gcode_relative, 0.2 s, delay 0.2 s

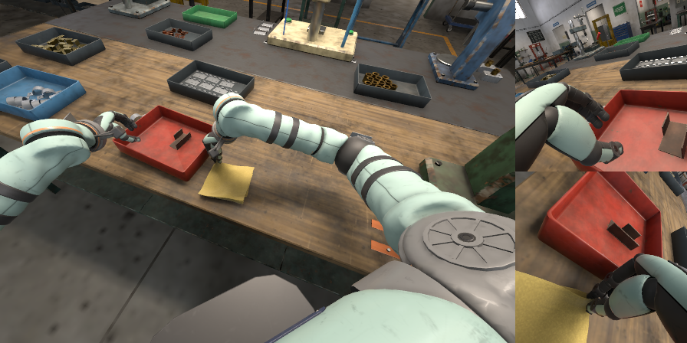R 519 -109 29, -15 -8 -99, 89 42 -17, 0, tips 12 35 105, 18 45 106, 3 41 105. L 629 81 105, 25 -47 -85, -97 -7 -25, 29, tips 13 -19 104, 17 -61 105, 4 -60 105. Camera 133 -33 495, 52 -29 -81, -42 -91 6

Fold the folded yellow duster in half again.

T1 G91 G1 X-0.4 Y-0.6 Z-0.4 A0.0 B0.0 C0.0 S0.6
T2 G91 G1 X0.0 Y0.0 Z0.0 A0.0 B0.0 C0.0 S29.4
